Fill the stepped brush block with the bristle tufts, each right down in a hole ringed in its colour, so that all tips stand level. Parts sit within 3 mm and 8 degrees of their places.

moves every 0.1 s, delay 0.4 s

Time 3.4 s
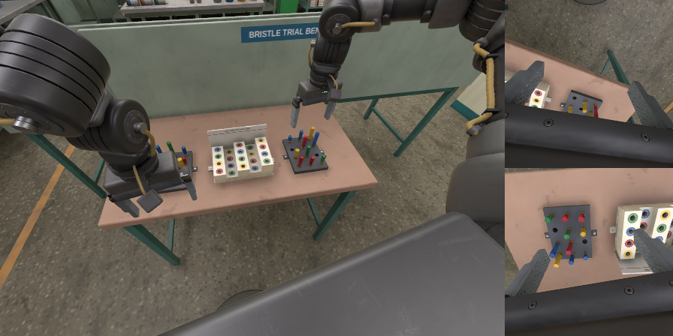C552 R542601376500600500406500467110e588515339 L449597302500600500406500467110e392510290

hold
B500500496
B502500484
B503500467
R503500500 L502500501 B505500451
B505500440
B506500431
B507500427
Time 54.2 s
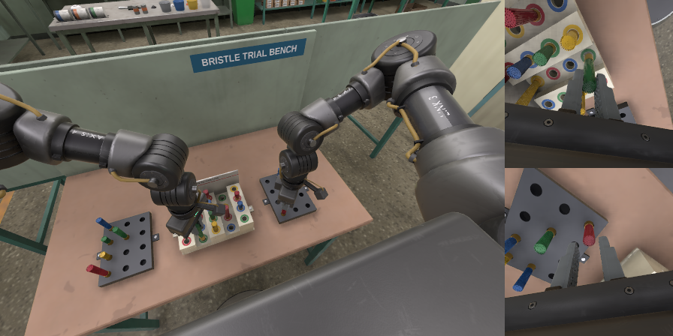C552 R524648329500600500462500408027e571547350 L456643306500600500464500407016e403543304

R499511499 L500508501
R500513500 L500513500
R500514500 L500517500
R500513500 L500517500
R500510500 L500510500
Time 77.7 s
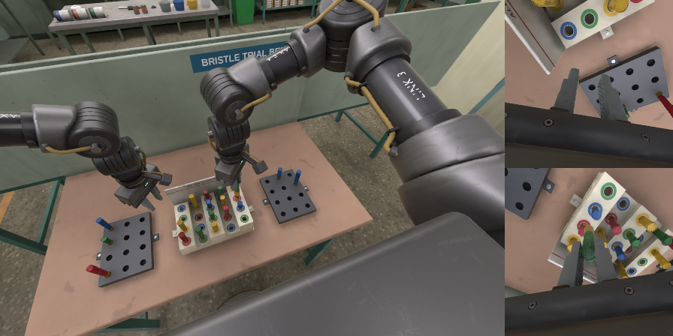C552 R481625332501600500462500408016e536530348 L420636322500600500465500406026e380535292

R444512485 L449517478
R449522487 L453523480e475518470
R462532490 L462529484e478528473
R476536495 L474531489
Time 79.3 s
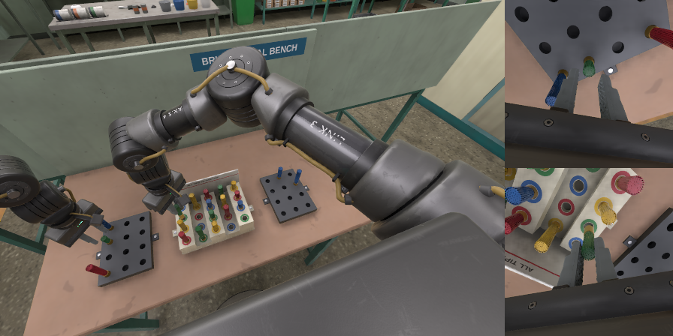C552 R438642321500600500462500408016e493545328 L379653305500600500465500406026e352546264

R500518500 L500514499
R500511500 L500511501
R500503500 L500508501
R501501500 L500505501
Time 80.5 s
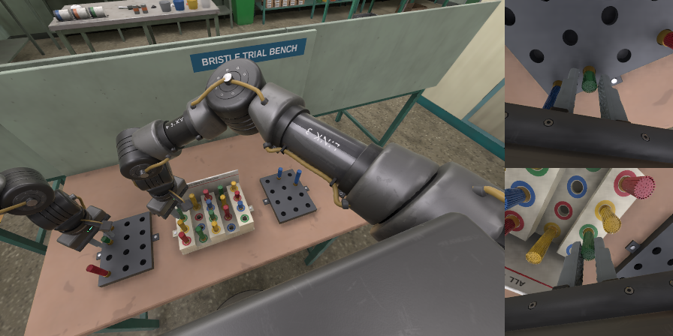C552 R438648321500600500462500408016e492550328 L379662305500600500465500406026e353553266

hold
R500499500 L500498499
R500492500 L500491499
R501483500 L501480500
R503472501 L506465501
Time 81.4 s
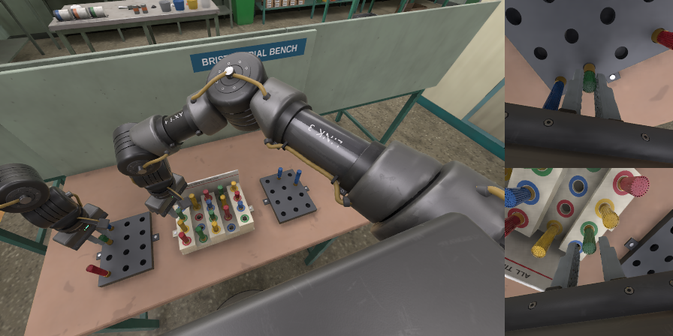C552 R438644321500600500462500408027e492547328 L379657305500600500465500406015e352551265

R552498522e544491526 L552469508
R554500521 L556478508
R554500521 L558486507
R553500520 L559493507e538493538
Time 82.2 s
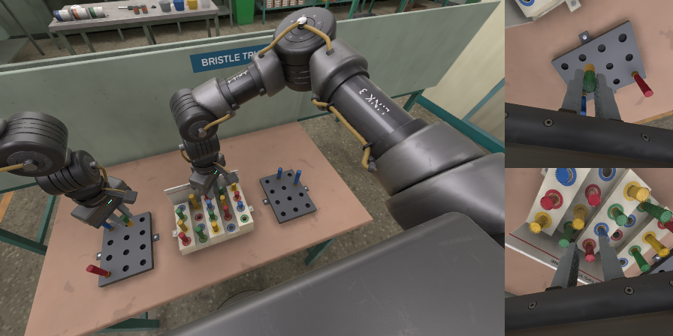C552 R469634333499600500462500408027e520537344 L411631308500600500465500406015e364533278

R553500520 L560500507
R553500520 L561500507
R553500521 L561500508501500500500
R553501521e549498496 L561502508
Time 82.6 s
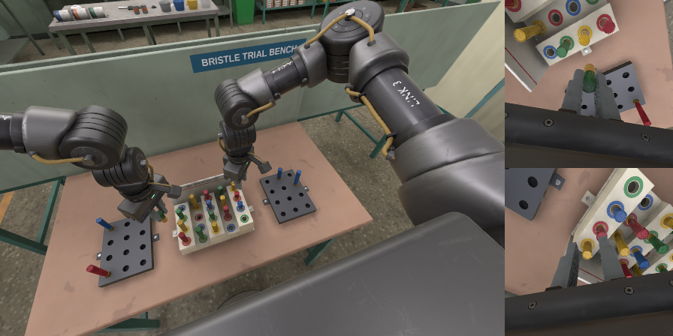C552 R490635341499600500462500408027e540536349 L435630311500600500465499406015e382533292

R553503521 L560505507
R551504520 L558509507
R550506519 L556513507
R544509517 L548518507
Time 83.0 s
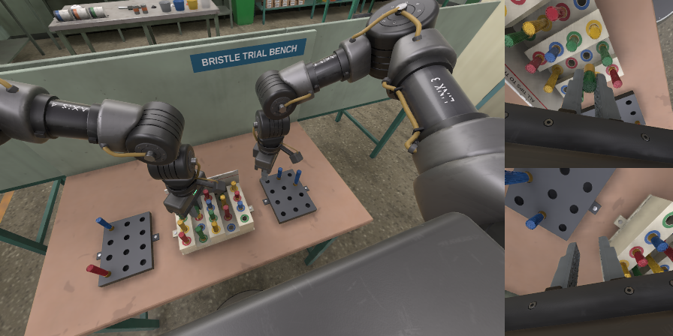C552 R511635349499600500462500408027e561535350 L459630314499600500465500406015e403534303

R536512514 L537522505
R522513509 L520522503
R509512504e507514499 L506518501
R501508501501500499500e501511501 L499510500
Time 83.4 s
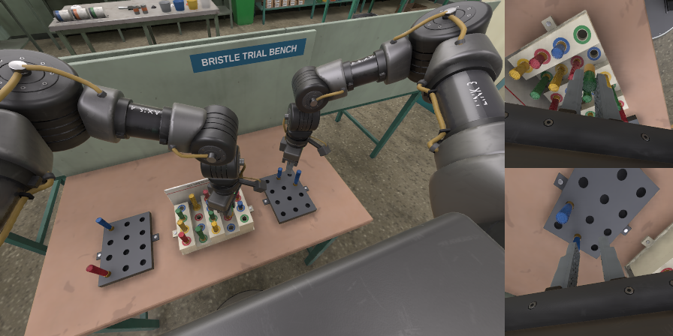C552 R531637357499600500462499408027e581535347 L482634317499600500465500406015e426538308

Re499506501
hold
hold
hold
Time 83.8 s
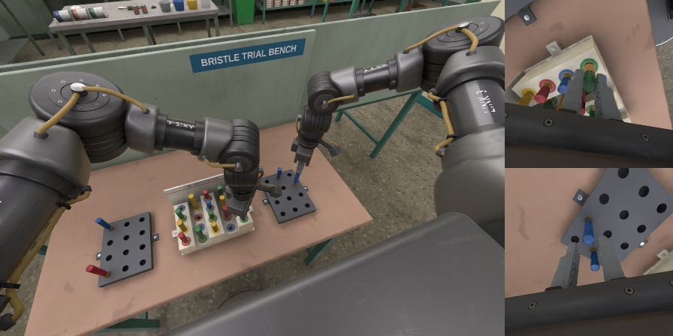C552 R539642360500600500462499408027e589540345 L490643318499600500465500406015e436545309

R499503500 L500501500
R499506500 L499504500
R500511500 L499509500
R501513500 L500513500
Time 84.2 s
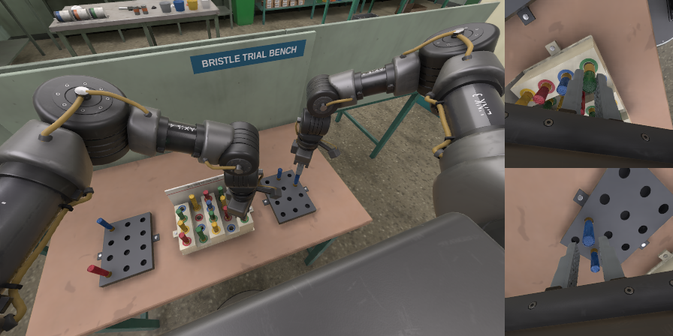C552 R539643360500600500462500408027e589542345 L490644318500600500465500406015e436547309

R501514500 L501517500
R500513500 L500517500
R499511500 L500511500
R499508501 L500503500
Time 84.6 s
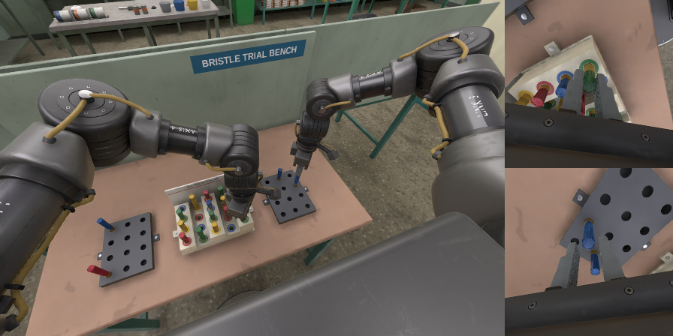C552 R539646360500600500462500408027e589544345 L490646318500600500465500406015e437548309

L500501500
L500499500
hold
hold
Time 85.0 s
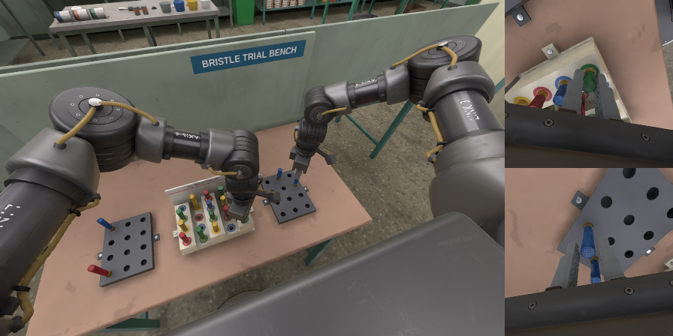C552 R539651361500600500462500408027e588547346 L490649319500600501465500406015e438551309

R500499499500500500473 L500499500500500500512
hold
R500500500
hold
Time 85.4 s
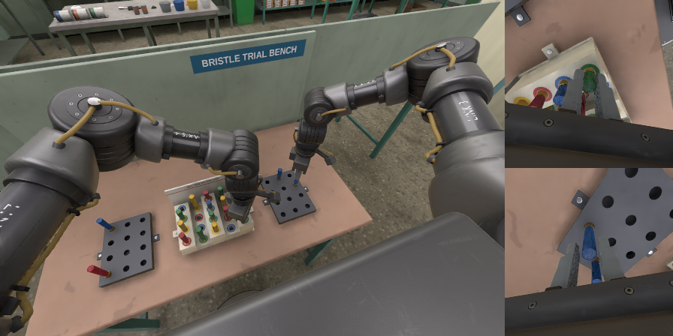C552 R539651360500600500462500408027e588548346 L490649318500600500465500406015e437551309

hold
hold
R500499500 L500499499
R500492500 L500493499
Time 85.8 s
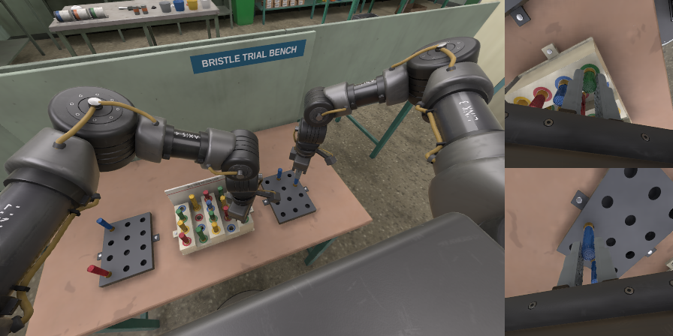C552 R539651360500600500462500408016e588548346 L490649318500600500465500406018e438551309

R499482499 L499485500
R496467498 L498474499
R491456495e500471497 L495468498
R483452491e493467498 L483472493
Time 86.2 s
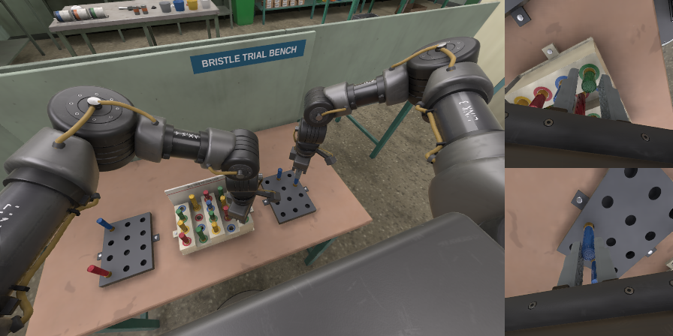C552 R539651360500600500462500408016e588548346 L490649318500600500465500406027e437550309

R474453486 L468481488e469481497
R464459482 L457491484
R458467479 L452497483
R454476476 L450500482
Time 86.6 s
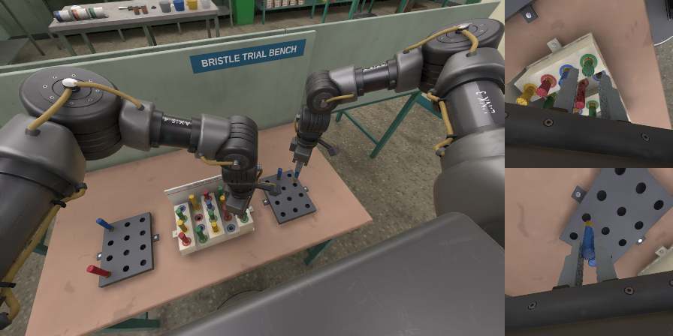C552 R537637359500600501462500408016e589540345 L488638318500600500465500406027e435543309

R452483475 L450501482
R450490474e451489506 L450501481
R449495473e448492504 L450500481
R449498473e447496502 L450500481
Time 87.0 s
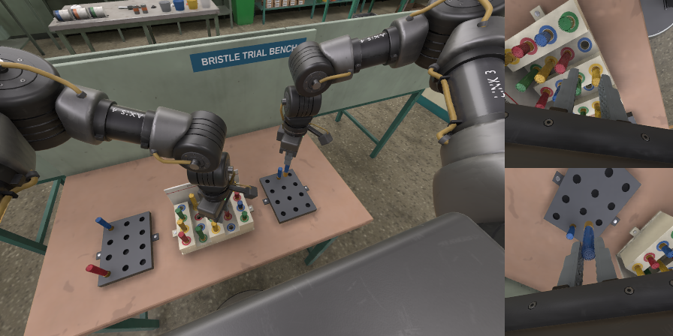C552 R523621352500600501462501408016e580528346 L472634312500600501465500406027e421537307

R449499473e447500499 L450500481
R449499473e446500496 L451500482
R449500473e446501493 L451500482
R449500473e446501490 L451500482
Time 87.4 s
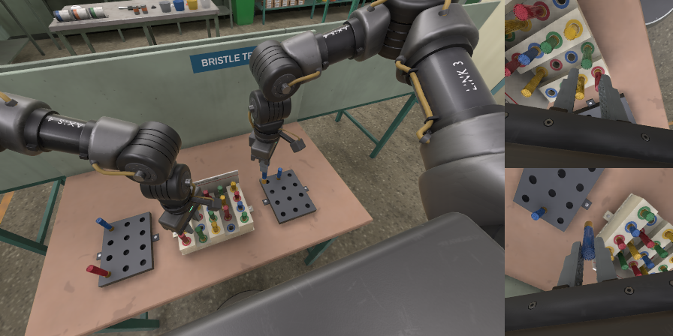C552 R503618342500600500462501408016e561524348 L452634305500600500465500406027e401537303

R449500473e448502487 L451500482
R450500473e449502484 L452500481
R450500474e451503482 L451501481
R453505476e454507481 L451502482
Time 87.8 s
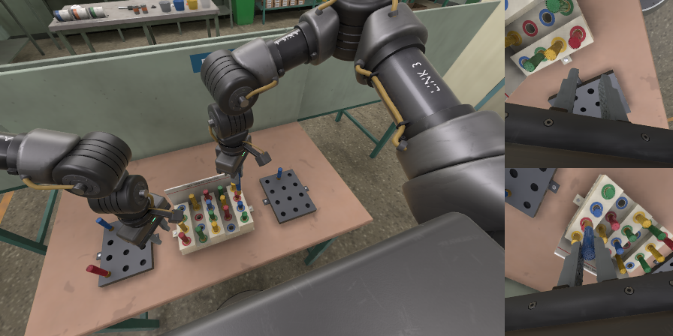C552 R483618331500600500462500408016e539524347 L432634298500600500465500406027e382536293

R459514478e459512482 L451503482
R472531484 L452505482
R483544491 L454507483
R494548497 L461510486
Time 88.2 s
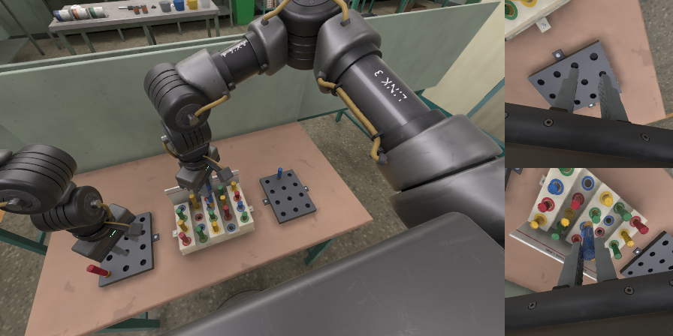C552 R463618321500600500462500408016e518525341 L413635290500600500465500406027e364536278

R499542500 L470511489
R501531501 L482512493
R501520500 L492511497
R501509500 L498507499
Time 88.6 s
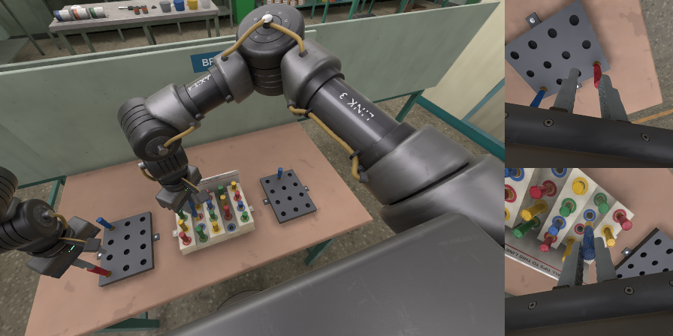C552 R452631316501600500462500408016e505534336 L394637284500600500465500406027e349539259

L500503500
hold
hold
hold
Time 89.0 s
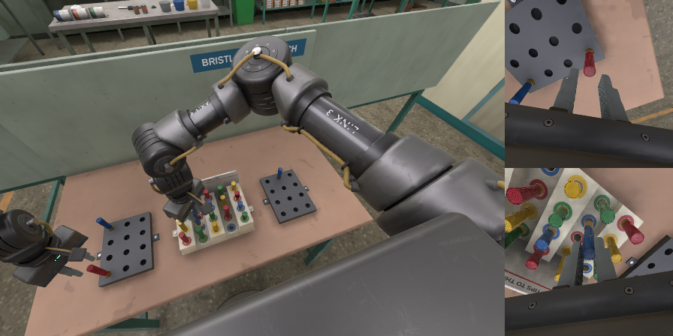C552 R452642316500600500462500408016e502544336 L387642281500600500465500406027e345543250

R501502500 L501503500
R501505499 L501507500
R501510499e499506500 L501511499
R501514500e498507499 L500513499
R501517500e498509500 L500513499e500506502
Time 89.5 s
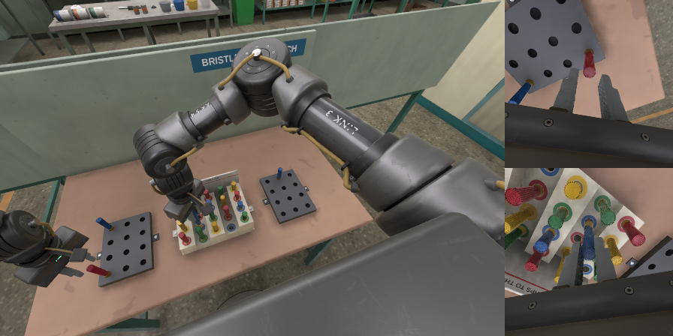C552 R452643316500600500462500408016e502545336 L387642281499600500465500406027e345543250

R500517500 L500513500e501506503
R500511500 L500510501e501504503
R501504501499500500500 L500508501
R501502500 L500503501
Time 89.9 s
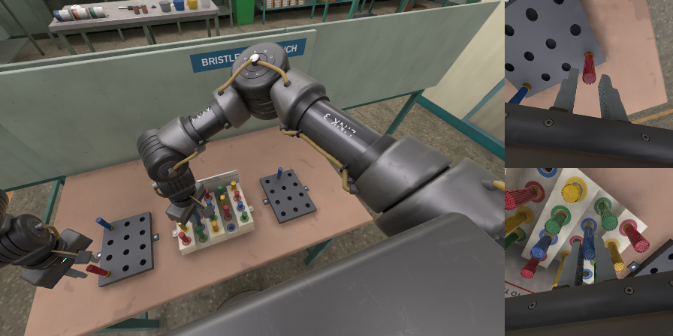C552 R452646316500600500462500408016e502546336 L387646281499600500465500406027e345545251

R501500500 L500502500
hold
hold
R501500500500500500511 L500499499500500500473
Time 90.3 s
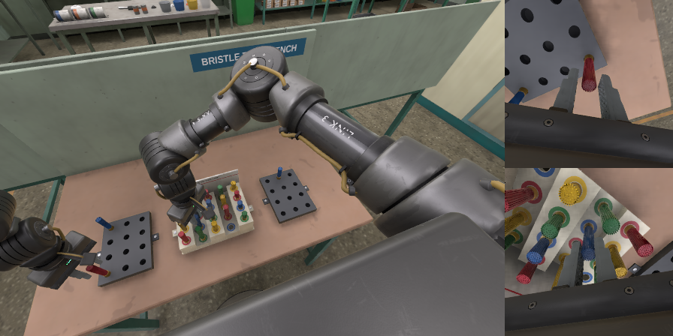C552 R452648316500600500462500408016e501548336 L387650281499600500465500406027e345547252

hold
L500500500
hold
hold
hold
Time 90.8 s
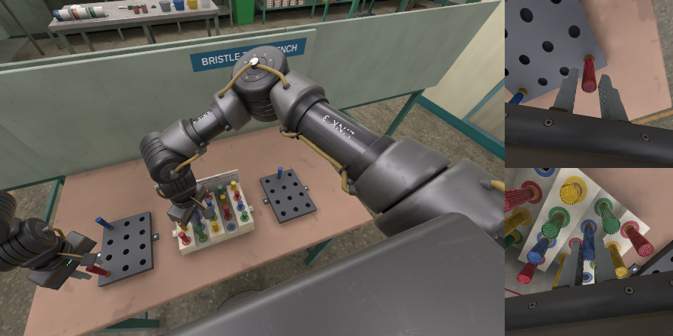C552 R452648316499600500462500408016e502548336 L387650281500600500465500406025e345548252

R500495500 L501495500
R500488500 L501487500
R501478500 L502474502
R502470500 L505461504
R509470506 L512453509
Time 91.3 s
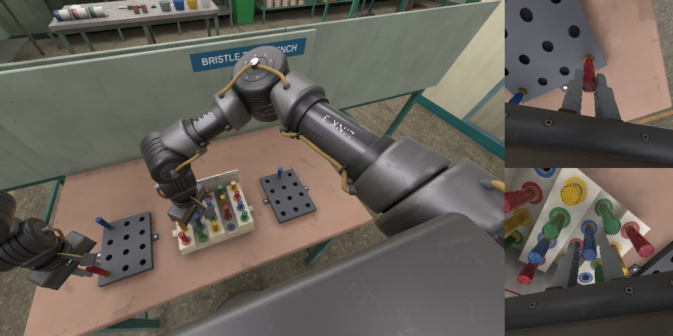C552 R452648316500600500462500408027e502548336 L387650281500600500465500406016e345548252

R520480515 L520452514e513464517
R532491524 L529457521e519464528
R540498531 L536463527e524469535
R544501533 L541472530e530475540
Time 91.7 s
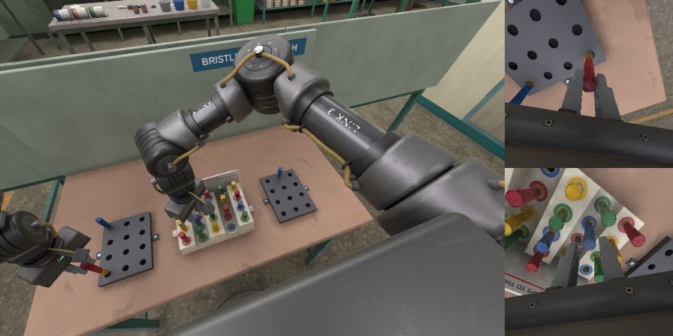C552 R453640316500600500462500408027e504543336 L388640282500600500465500406016e345542251

R544501533 L544479532e534481543
R543500531 L545487532500500499500e538486543
R543500532 L546492532
R543501532e545496510 L547497533
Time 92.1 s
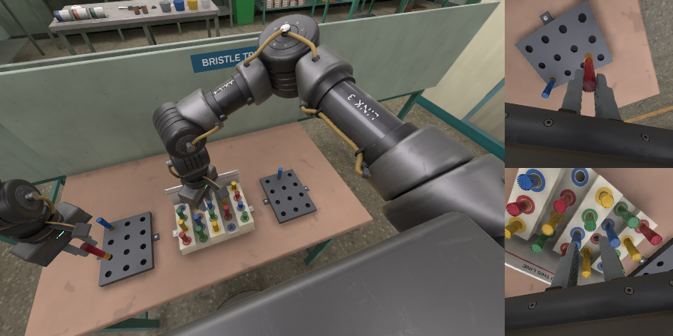C552 R463635324499600500462500408027e515538342 L398624289499600500465500406016e352529260

R543500532e543494507 L547499533
R544500532e544494505 L547500534
R543501532 L547500533
R542503532 L545503531
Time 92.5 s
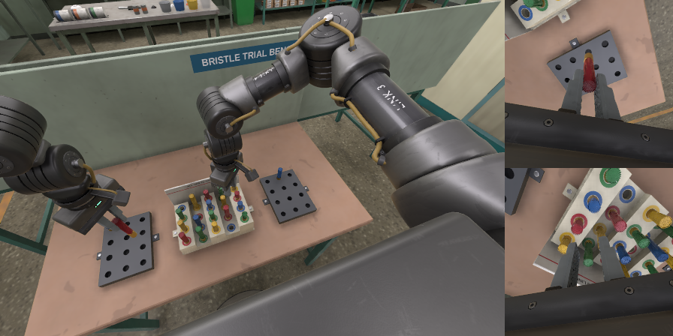C552 R481636337499600500462499408027e534537349 L416617302500600500465500406016e367523277

R543506532 L541508529
R542509531 L532521523
R541513530e532505498 L521538516
R535517527 L510548508
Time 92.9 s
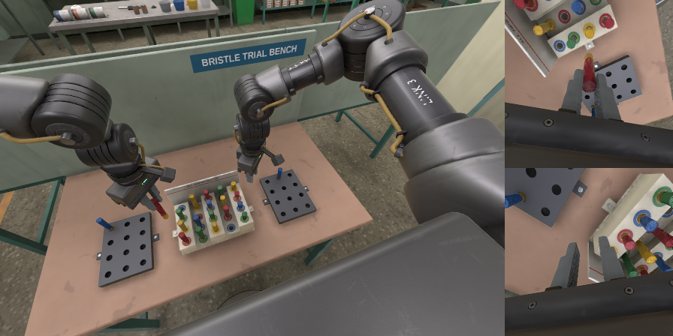C552 R498636349499600499462499408027e551536351 L435617315500600500465500406016e384523291

R527520521 L503547502
R517520513 L500537500
R509517506 L499526499
R503511502 L499514499
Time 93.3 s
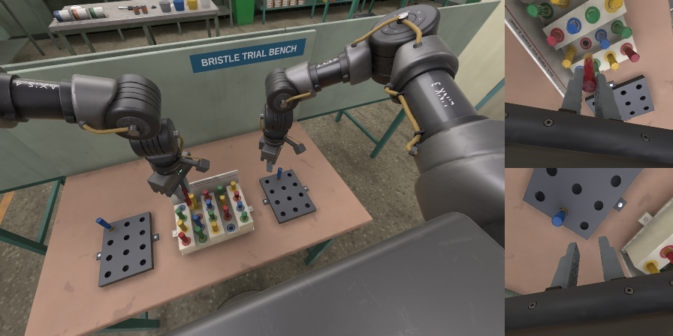C552 R515639362499600499462499408027e566538350 L448625324500600500465500406016e398530300

hold
R499501499
R499500499
L500500500
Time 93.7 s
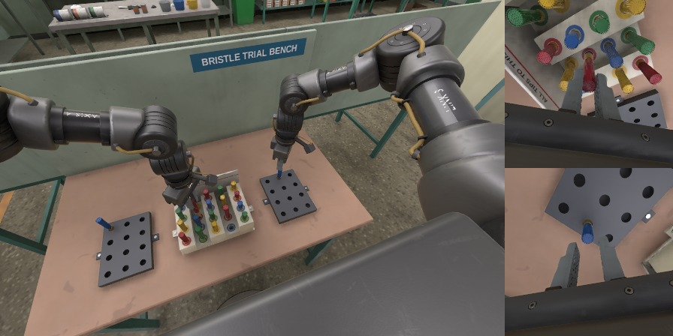C552 R523647368500600499462499408027e571542350 L450640325500600500465500406016e401541303

hold
R500503500 L499502500
R499506500 L498505500
R499510500 L498510500
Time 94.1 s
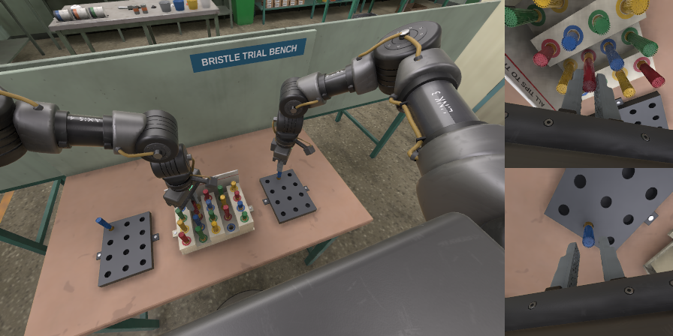C552 R524648368500600500462500408027e571543350 L449642325500600500465500406016e401542303

R499513500 L499514501
R500514500 L500517500
R500512501 L500518500
R500510501e501511501 L500512500
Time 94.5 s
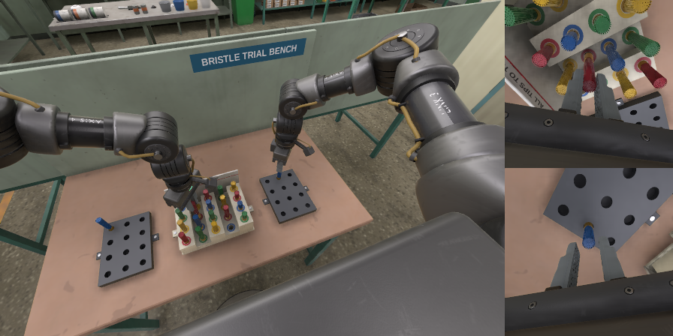C552 R523650368500600500462500408027e570544350 L449643325500600500465500406016e400543303

R499507501e502511500 L500504500
R500505501 L499502500
L500500500
hold
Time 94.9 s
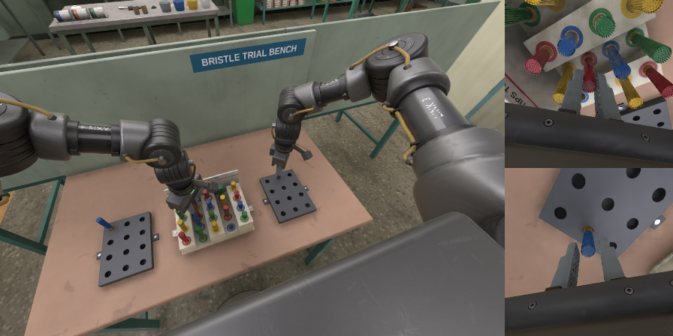C552 R523655368500600500462500408027e569548351 L449648326500600500465500406016e401547304

hold
R499499499500500500473 L500500499500500500511
hold
hold
